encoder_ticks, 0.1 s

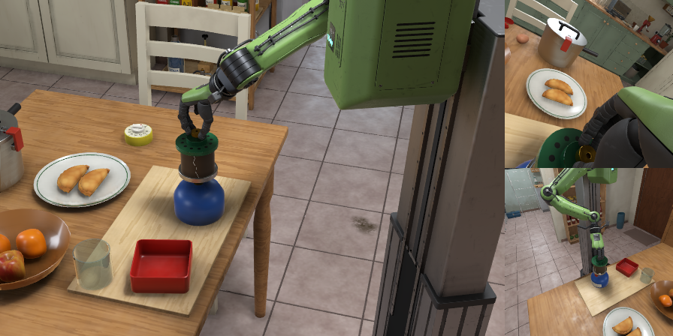R joints -38 55 118 -62 88, 311 -434 247, 4 -4 -100, 69 -72 6, 18, tips 17 30 124, 23 63 124, 6 64 125, -10 40 60. Torso joints 939. Base. Camera 412 947 1086, -14 -82 -56, -99 16 1
1617,2675,3386,1341,3051,18,17,30,124,23,63,124,6,64,125,-10,40,60,939,0,0,2048

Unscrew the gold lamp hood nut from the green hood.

1491,2850,3338,1625,3057,4,15,41,120,22,59,123,6,58,122,-10,41,58,939,0,0,2048
